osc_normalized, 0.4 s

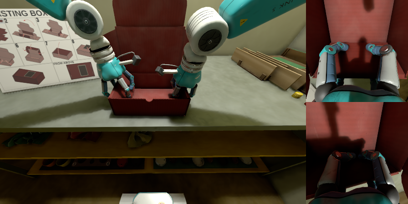R 472 -106 24, 26 2 -97, 67 -72 17, 13, tips 0 -13 120, 13 0 119, 0 13 120, -13 0 120. L 462 112 35, 1 -20 -98, -72 -68 13, 56, tips 0 36 123, 35 0 123, 0 -33 122, -33 0 122. Base. Head 0 43. Camera 159 0 270, 73 0 -68, 0 -100 0

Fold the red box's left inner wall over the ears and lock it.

[0.000, 0.000, 0.000, 0.000, 0.000, 0.000, 1.00, 0.000, 0.000, 0.000, 0.000, 0.000, -0.007, 0.006, 0.002, 0.001, 0.005, 0.000, -0.007, 0.040, 0.033, -0.019, 0.186, -0.222, 0.028, 0.48, 0.000, -0.020, -0.001, -0.022, 0.000, -0.007, 0.000, 0.037, -0.012, 0.040, 0.000, -0.012, 0.000, 0.000, 0.000, 0.000, 0.000]
